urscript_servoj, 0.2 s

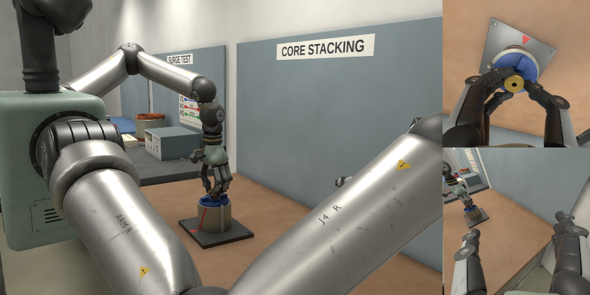R joints -2 70 38 96 -74 34 147, 527 -444 301, 61 72 -33, 75 -66 -4, 126, tips 0 -75 145, 23 74 147, 0 74 147, -23 74 147. L joints 123 24 -122 106 -65 24 92, 520 128 136, 1 0 -100, -24 97 0, 30, tips 0 21 144, 23 -13 144, 0 -27 147, -23 -11 143. Torso joints 713. Base. Camera -37 -800 499, 52 83 -21, 85 -53 -1
servoj([-0.0313, 1.2278, 0.6598, 1.6765, -1.2978, 0.5862, 2.5610]) # right
rq_move(0) # right
set_thumb([0.000, -0.075, 0.145]) # right
set_index([0.023, 0.074, 0.147]) # right
set_middle([0.000, 0.074, 0.147]) # right
set_ring([-0.023, 0.074, 0.147]) # right
servoj([2.1542, 0.4236, -2.1339, 1.8416, -1.1398, 0.4142, 1.5987]) # left
rq_move(195) # left
set_thumb([0.000, 0.021, 0.144]) # left
set_index([0.023, -0.013, 0.144]) # left
set_middle([0.000, -0.027, 0.147]) # left
set_ring([-0.023, -0.011, 0.143]) # left
set_torso([0.713])
set_base([0.000, 0.000, 0.0000])

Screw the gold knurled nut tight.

servoj([-0.0336, 1.2256, 0.6650, 1.6769, -1.3013, 0.5861, 2.5587]) # right
servoj([2.1949, 0.3900, -2.1924, 1.8449, -1.0818, 0.4497, 1.1355]) # left
rq_move(224) # left
set_thumb([0.000, 0.006, 0.138]) # left
set_index([0.023, -0.012, 0.144]) # left
set_middle([0.000, -0.012, 0.144]) # left
set_ring([-0.023, -0.012, 0.144]) # left
set_base([0.000, 0.000, -0.0007])
